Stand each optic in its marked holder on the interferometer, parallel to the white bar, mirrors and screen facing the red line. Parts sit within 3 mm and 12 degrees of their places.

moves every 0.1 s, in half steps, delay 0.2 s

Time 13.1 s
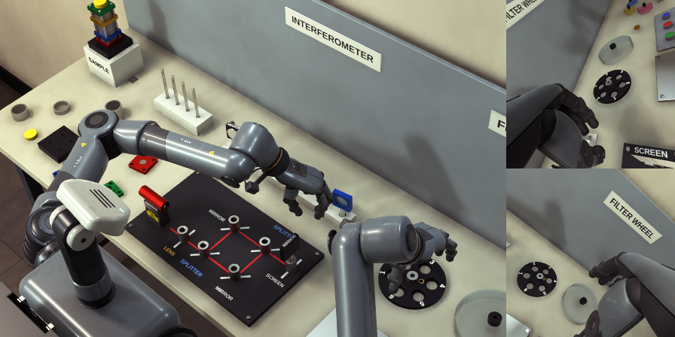C546 R546807482500600500570500572096t517487622i529606623m506607625r482607621e510816396 L500849554502600499400503502025t517474623i525432625m506432624r487460566e389815585

L553512557501420503500
L551518556502422501500
L549522552502426501500e573498463
L539526543500442500500e560502465
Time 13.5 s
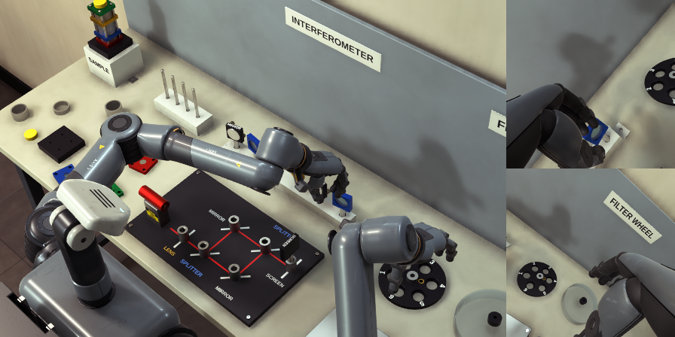C546 R546808482500600500570500572096t517487622i529606623m506607625r482607621e510816396 L512851566501600500416500446025t517474623i525432625m506432624r487460566e402814581

L524526528500462500500e541504475
L512524515502480501500
L504512508
L501506503500500500500
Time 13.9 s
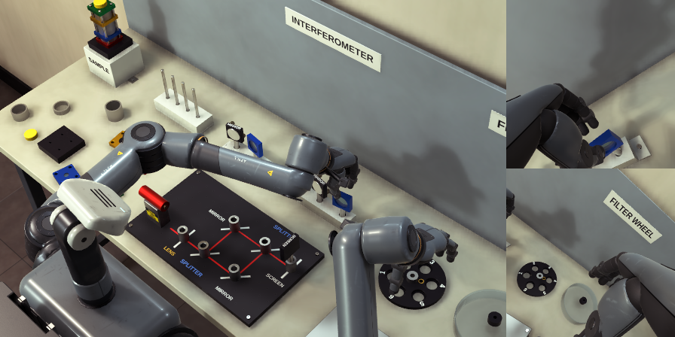C546 R546808482500600500570500572096t517487622i529606623m506607625r482607621e510816396 L519856574500600500442500419025t517474623i525432625m506432624r487460566e414815574

hold
hold
L500510500t500497500i500504500m500503500
L499520502t500496500i500505500m500504500
